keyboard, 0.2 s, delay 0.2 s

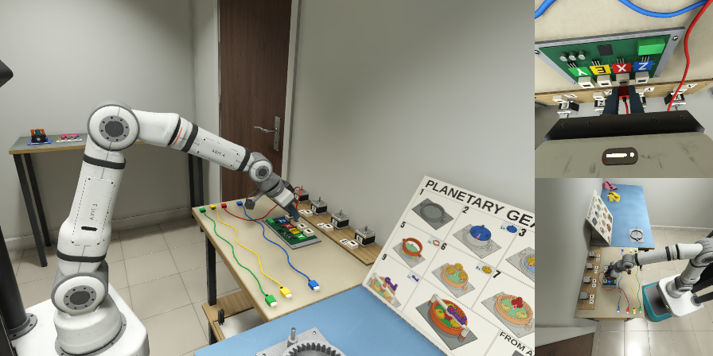R 104 446 887, 54 78 30, -48 -1 88, 17. Camera 495, 1 35 94, 100 -4 0

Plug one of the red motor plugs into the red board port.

> f6 x17
